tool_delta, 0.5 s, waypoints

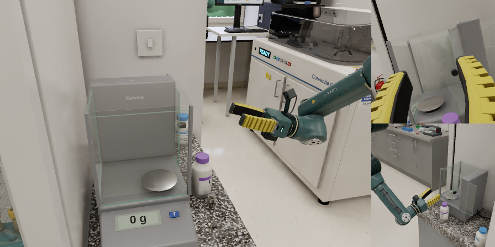R 137 295 685, -94 -29 -18, -19 0 98, 58. Camera 529, 1 43 90, 100 -2 0

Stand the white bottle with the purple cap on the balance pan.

R397500473500500500499
